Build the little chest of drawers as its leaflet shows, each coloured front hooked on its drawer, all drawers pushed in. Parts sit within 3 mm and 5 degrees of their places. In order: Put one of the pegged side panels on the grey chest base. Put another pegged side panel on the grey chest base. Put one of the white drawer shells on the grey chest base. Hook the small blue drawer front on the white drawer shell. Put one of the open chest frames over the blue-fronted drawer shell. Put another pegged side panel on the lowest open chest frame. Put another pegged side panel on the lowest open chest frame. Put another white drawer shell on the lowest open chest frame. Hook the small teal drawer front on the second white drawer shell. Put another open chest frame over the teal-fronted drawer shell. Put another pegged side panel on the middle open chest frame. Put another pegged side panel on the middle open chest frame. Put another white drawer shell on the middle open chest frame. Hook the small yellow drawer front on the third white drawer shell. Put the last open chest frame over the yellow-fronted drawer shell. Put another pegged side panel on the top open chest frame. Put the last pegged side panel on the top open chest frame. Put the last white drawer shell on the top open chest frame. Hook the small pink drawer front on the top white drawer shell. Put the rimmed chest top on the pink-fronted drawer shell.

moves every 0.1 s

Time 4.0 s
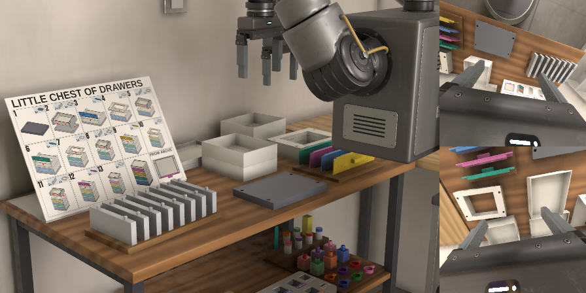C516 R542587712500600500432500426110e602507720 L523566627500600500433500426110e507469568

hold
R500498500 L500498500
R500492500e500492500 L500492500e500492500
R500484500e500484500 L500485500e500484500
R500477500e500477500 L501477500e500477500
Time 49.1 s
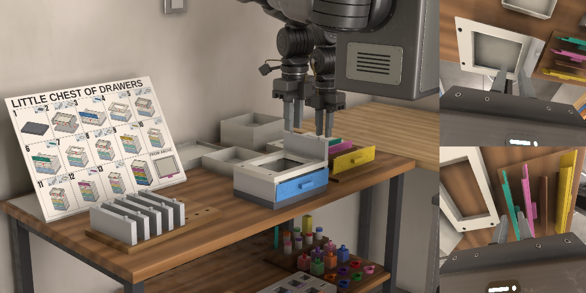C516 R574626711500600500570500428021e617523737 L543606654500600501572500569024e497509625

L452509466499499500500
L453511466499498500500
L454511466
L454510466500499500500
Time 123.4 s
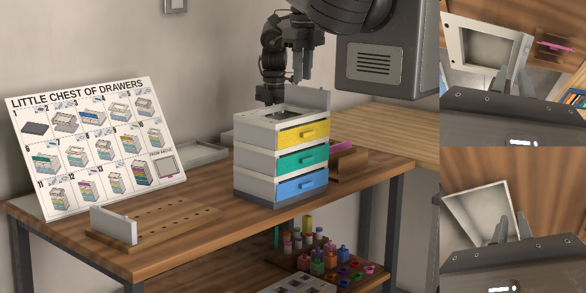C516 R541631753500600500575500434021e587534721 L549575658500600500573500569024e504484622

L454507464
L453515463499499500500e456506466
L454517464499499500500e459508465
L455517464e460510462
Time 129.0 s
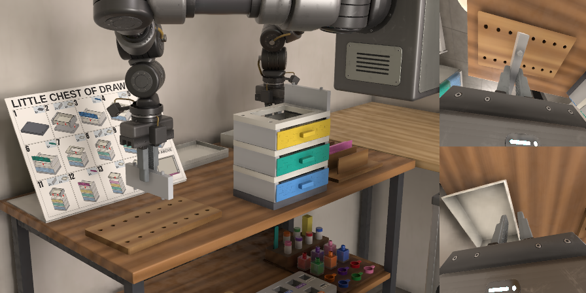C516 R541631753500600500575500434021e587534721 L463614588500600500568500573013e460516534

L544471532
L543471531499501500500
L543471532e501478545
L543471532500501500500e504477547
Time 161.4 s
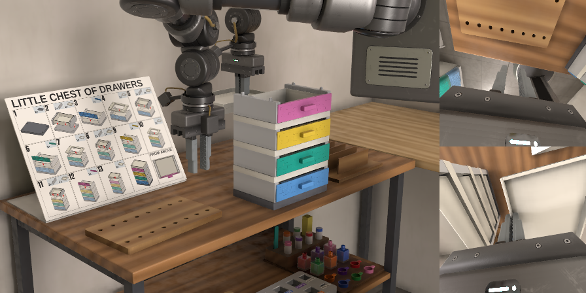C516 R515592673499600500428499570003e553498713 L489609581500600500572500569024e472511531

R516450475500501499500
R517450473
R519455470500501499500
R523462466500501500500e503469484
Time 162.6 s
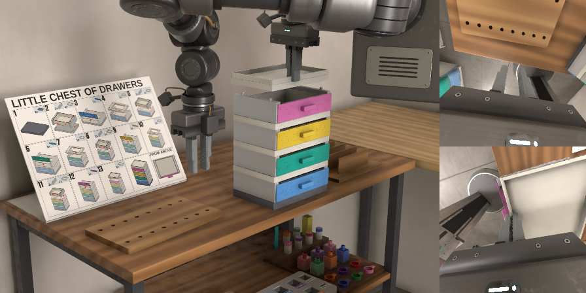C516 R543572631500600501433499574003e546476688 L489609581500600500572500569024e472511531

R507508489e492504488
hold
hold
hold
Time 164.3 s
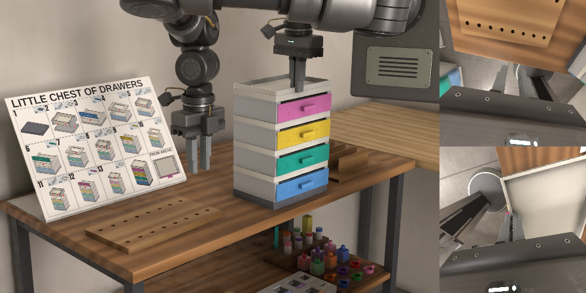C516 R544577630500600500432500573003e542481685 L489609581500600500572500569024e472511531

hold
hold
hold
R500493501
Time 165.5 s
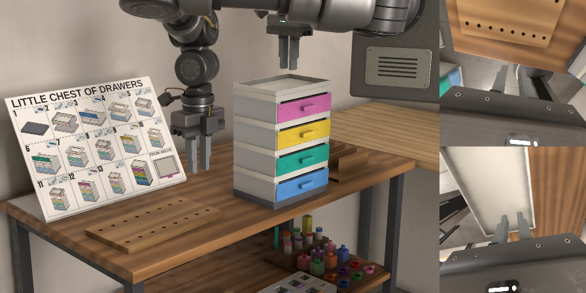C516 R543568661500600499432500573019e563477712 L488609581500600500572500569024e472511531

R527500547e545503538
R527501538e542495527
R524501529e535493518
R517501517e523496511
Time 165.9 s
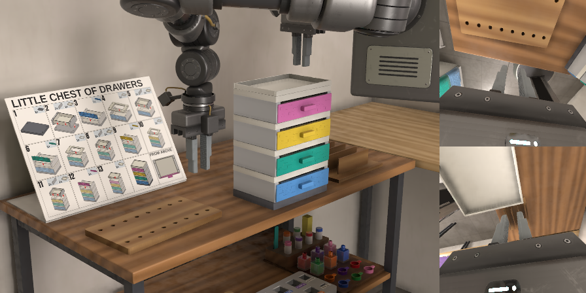C516 R553569675500600500431500573019e579477725 L489609581500600500572500569024e472511531

R508500507
hold
hold
hold
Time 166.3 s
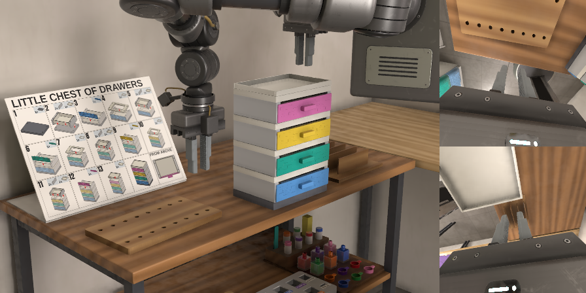C516 R554569676500600500431500573019e582477726 L489609581500600500572500569024e472511531

hold
hold
hold
R500500500
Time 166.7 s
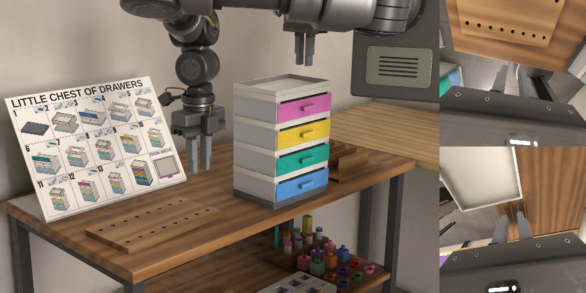C516 R554569676500600500432500573019e582477726 L489609581500600500572500569024e472511531

hold
hold
hold
hold
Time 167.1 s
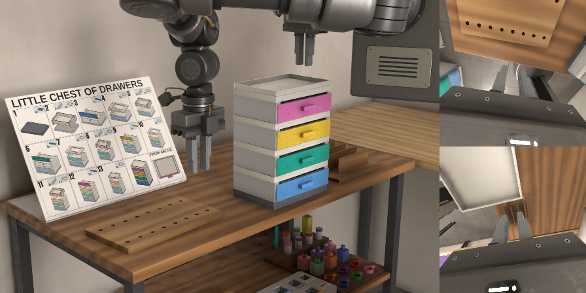C516 R554569676500600500432500573019e582477726 L489609581500600500572500569024e472511531

done
